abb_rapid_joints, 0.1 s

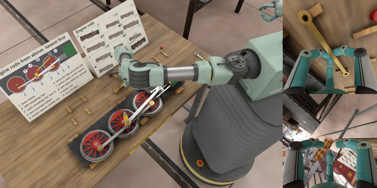R joints 67 88 -72 136 -136 44 105, 468 -312 211, 74 35 -58, -53 83 -16, 34, tips 0 -25 133, 22 13 133, -21 12 133. L joints 97 79 -124 86 -105 77 12, 377 568 4, -5 -4 -100, 87 49 -6, 6, tips 0 17 132, 4 -5 131, -8 -5 130. Torso joints 369. Base. Camera -370 743 1071, 51 -18 -84, -33 -94 0
T_ROB_R: MoveAbsJ [66.7,87.9,-71.8,135.5,-135.6,44.0,104.6], vmax, fine, tool0;
T_ROB_R: g_MoveTo 33.6;
T_ROB_R: Set_thumb [0.0,-25.0,132.5];
T_ROB_R: Set_index [21.5,12.5,132.9];
T_ROB_R: Set_middle [-21.2,12.3,132.9];
T_ROB_L: MoveAbsJ [96.9,79.0,-124.4,85.9,-105.5,76.6,12.4], vmax, fine, tool0;
T_ROB_L: g_MoveTo 6.2;
T_ROB_L: Set_thumb [0.0,17.2,132.3];
T_ROB_L: Set_index [3.7,-4.9,131.0];
T_ROB_L: Set_middle [-8.4,-5.3,130.0];
Set_torso [369.1];
Set_base [0.0,0.0,0.0];

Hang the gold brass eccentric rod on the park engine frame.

T_ROB_R: g_MoveTo 34.1;
T_ROB_R: Set_thumb [0.0,-24.4,132.7];
T_ROB_R: Set_index [21.4,12.5,132.9];
T_ROB_R: Set_middle [-21.0,12.8,133.0];
T_ROB_L: MoveAbsJ [97.8,79.4,-124.2,86.5,-106.2,77.9,12.2], vmax, fine, tool0;
T_ROB_L: g_MoveTo 0.0;
T_ROB_L: Set_thumb [0.0,5.2,124.5];
T_ROB_L: Set_index [-8.0,5.1,120.6];
T_ROB_L: Set_middle [3.1,1.7,120.3];
